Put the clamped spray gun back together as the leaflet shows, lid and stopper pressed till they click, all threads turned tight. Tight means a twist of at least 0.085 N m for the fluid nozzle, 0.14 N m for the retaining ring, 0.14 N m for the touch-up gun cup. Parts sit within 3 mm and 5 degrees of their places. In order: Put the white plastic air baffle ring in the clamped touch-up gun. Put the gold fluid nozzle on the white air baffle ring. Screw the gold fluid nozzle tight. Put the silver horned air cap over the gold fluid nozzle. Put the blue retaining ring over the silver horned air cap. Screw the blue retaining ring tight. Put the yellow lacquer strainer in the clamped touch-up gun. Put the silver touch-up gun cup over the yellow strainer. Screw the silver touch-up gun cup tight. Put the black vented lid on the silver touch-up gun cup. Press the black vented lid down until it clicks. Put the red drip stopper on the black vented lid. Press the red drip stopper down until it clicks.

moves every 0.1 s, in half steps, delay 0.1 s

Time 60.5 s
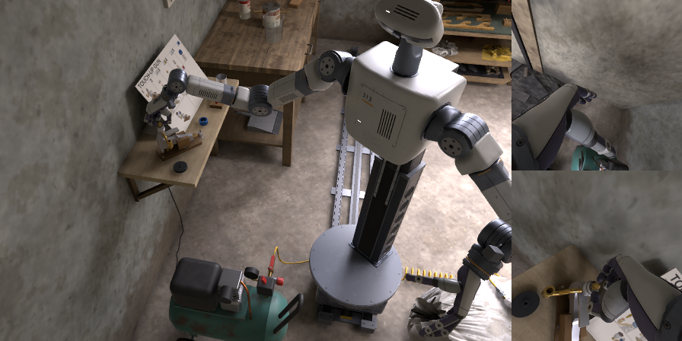C548 R397765554501600501401501486009t517530606i518564608m507543574r490540565l479539559e498741558 L582716343412547510485454587096t515512623i521394624m504394625r487393622l472396602e678735391

R498502499497408500500i501495500
R500504497497440500500t500501500i500499500
R500502497497470500500t500498500i500499499
R502500501500504500500t500499499i500497498
R502500501500534500500t501503498i501494497m500500497r500500498l500500497
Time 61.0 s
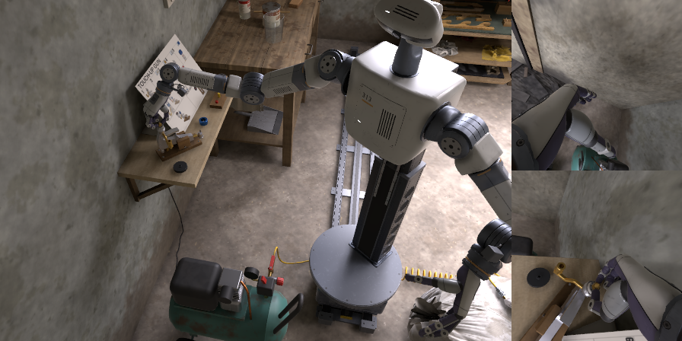C548 R396765554500600500424500435005t517532606i518561608m507543574r490540566l479539559e492730562 L582716343412547510485454587096t515512623i521394624m504394625r487393622l472396602e678735391

R502502501500566500500t501505497i501493496r500500497
R503502502500594500500i501494497m500500497l501500497
R505500503500612500500t500505498i501492497m500500497r500500497l501501498
R504500501500620500500t500505499m500500497r500500497l501501498e514542453
R504500501500626500500m500500497l500500498
